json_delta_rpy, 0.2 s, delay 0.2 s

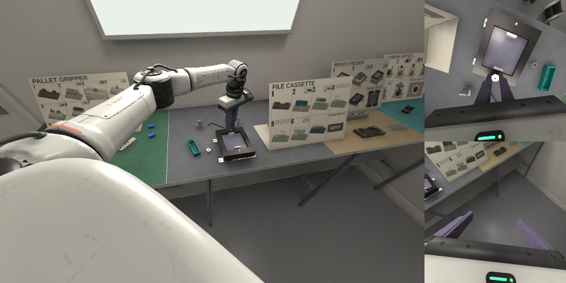R 326 -328 324, 56 4 -83, 0 -100 -5, 128. L 621 298 77, 0 0 -100, -97 24 0, 20. Base. Head 36 45. Camera 135 48 515, 57 42 -71, 59 -80 0

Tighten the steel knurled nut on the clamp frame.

{"left": {"rotation": {"roll": 0.0, "pitch": 0.0, "yaw": -25.3}, "grip": 0.00}}
